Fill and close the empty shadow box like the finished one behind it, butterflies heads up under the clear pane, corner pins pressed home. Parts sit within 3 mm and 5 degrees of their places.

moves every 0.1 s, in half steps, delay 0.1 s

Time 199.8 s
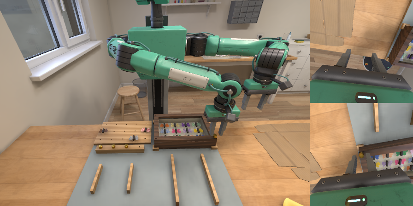C532 R559605360500600500400500501026e474535395 L603593383500600501400500501060e659546456

hold
hold
R499500501500500500474
hold
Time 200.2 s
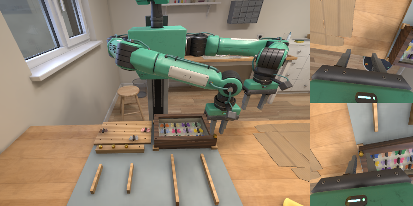C532 R559604360500600500400500501026e473534395 L603593383500600501400500501060e659546456

R497498503
hold
R497498503
R497508503
R499518501
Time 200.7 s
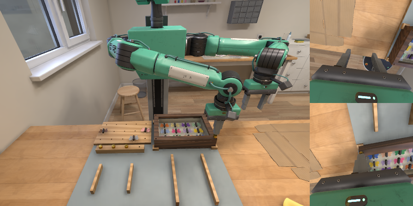C532 R558604360500600500400500501000e474534395 L603593383500600501400500501060e659546456

R499524501
R497524503
R497526503
R497532503
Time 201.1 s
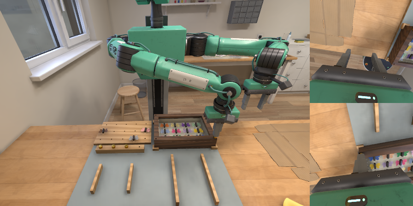C532 R559608360500600500400500501000e474536395 L603593383500600501400500501060e659546456

R497530503
hold
hold
hold
R497504503
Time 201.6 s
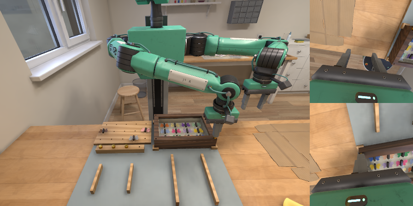C532 R559608360500600499400500501000e474537395 L603593383500600501400500501060e659546456

R496480502
R484468502
R466468504499500499526e467474491
R436482503e441476483
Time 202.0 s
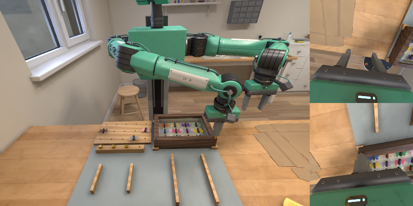C532 R558605359500600500400500501000e472535395 L603593383500600501400500501060e659546456

R412494500e420480480
R399502496e410486481
R397502496e406492486
R394502499e406490492
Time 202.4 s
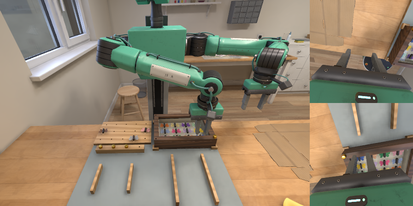C532 R541604359501600499400501501026e455529391 L603593383500600501400500501060e659546456

R394500499
R394500499
R395502497
R395502497e413494511
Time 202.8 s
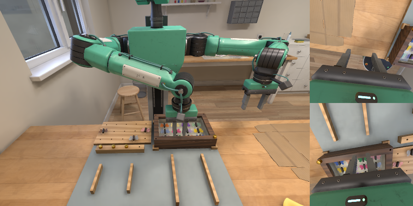C532 R518604359501600499400501501026e433527390 L603593383500600501400500501060e659546456

R395502497e413492517
R394502499e413500520
R395502497e414504524
R395504497e420502526
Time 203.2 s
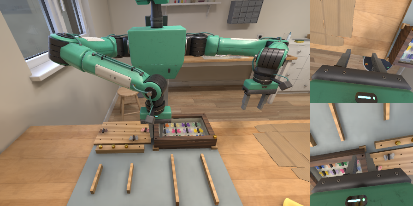C532 R495605358501600499400501501026e412526394 L603593383500600501400500501060e659546457

R397506499e422502531
R407512500e432508529
R422518501e447512524
R448522500 Le500492494
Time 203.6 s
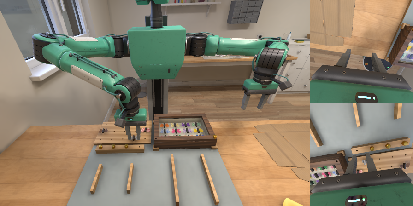C532 R473607357501600499400501501026e394526401 L603593383500600501400500501060e659546457

R473522499
R489512500
R496502502
hold
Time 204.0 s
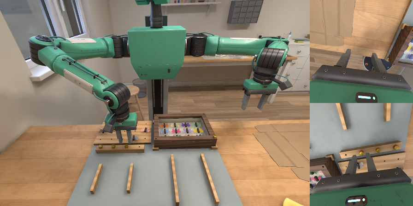C532 R466611357501600500400501501026e389529403 L603593383500600501400500501060e659545457

hold
R499510501
R499520501
R499526501
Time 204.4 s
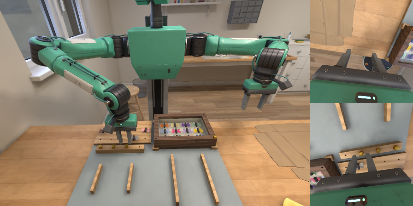C532 R466613357500600499400500501026e390529403 L603593383500600501400500501060e659545457

R499526501
R497520503
R497512503
R497506503
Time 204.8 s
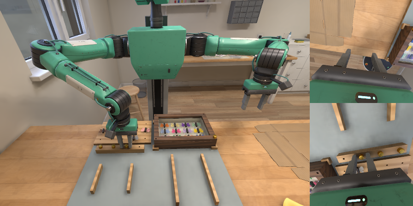C532 R466618357500600499400500501026e390532402 L603593383500600501400500501060e659545457

hold
hold
R499498501500498497474
hold
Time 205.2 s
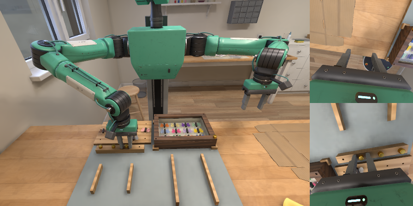C532 R466619357500600499400500501026e390533402 L603593383500600501400500501060e659545457

R499498501500500500500
hold
hold
hold
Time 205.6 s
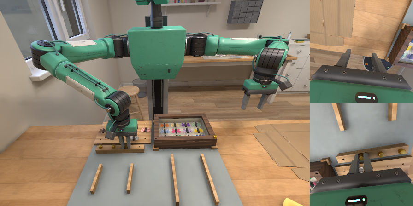C532 R466618357501600500400501500013e390533402 L603593383500600501400500501060e659545457

R497490503
R497482503
R499468501e501482501
R500456503e504474501
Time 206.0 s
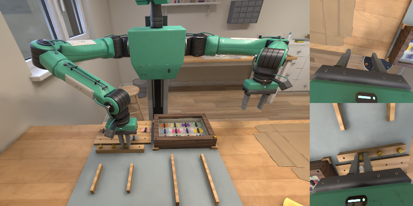C532 R466617357501600500400501500013e389532403 L603593383500600501400500501060e659545457

R509440505
R522434512
R553450528
R583480543e557484474
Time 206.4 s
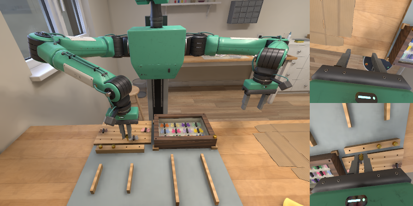C532 R469604359501600499400501500013e390526404 L603593383500600501400500501060e659545457

R599494549e570486470
R599498549
R596500549
R598502551
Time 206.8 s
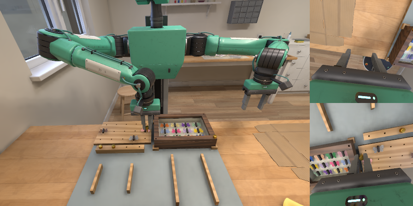C532 R491603369501600500400501500013e403522398 L603593383500600501400500501060e659545457

R599500549e587496478
R598500548
R598500551500500500500
R598500551
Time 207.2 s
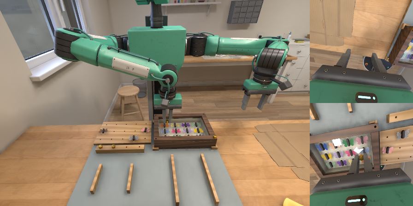C532 R513603379500600500400500500013e422522393 L603593383500600501400500501060e659545457

R596500549e596500494
R598500551
R596500549
R596500549
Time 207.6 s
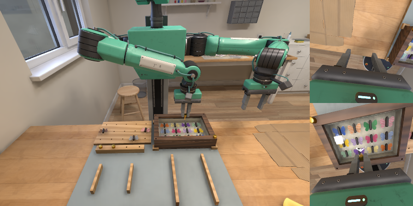C532 R535604390500600500400500500013e443522391 L603593383500600501400500501060e659545456

R592498548
R585498544e588508517
R563500532e567504516
R542498523
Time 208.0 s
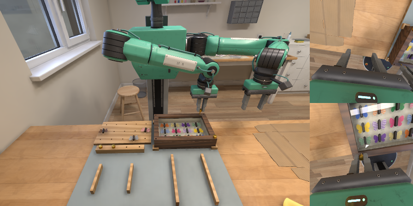C532 R555604399500600500400500500013e463524394 L603593383500600501400500501060e659545456

R519498512
hold
hold
hold
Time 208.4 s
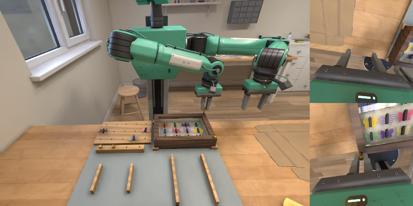C532 R558604401500600500400500500013e469525395 L603593383500600501400500501060e659545456

R499502501
R499506501
R499512501
R497516503
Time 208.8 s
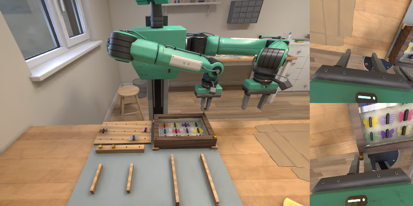C532 R559605401500600500400500500013e469525395 L603593383500600501400500501060e659545456

R497520503
R499520501
R499524501500502500500
R499524501
